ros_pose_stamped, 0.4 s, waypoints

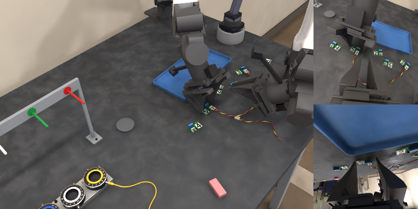R 351 186 14, -5 56 -83, -100 -9 0, 52. L 300 245 86, 24 -78 -58, -96 -30 -1, 18. Camera 871 606 652, -45 -56 -69, -74 67 -5
right_pose: {position: {x: 0.3512, y: 0.1864, z: 0.0135}, orientation: {x: -0.707, y: 0.643, z: 0.218, w: 0.198}}
right_gripper: {position: 0.0519}
left_pose: {position: {x: 0.3002, y: 0.2450, z: 0.0857}, orientation: {x: 0.715, y: -0.529, z: 0.370, w: 0.270}}
left_gripper: {position: 0.0178}

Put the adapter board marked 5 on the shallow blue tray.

right_pose: {position: {x: 0.3511, y: 0.1868, z: 0.0136}, orientation: {x: -0.706, y: 0.644, z: 0.218, w: 0.199}}
right_gripper: {position: 0.0288}
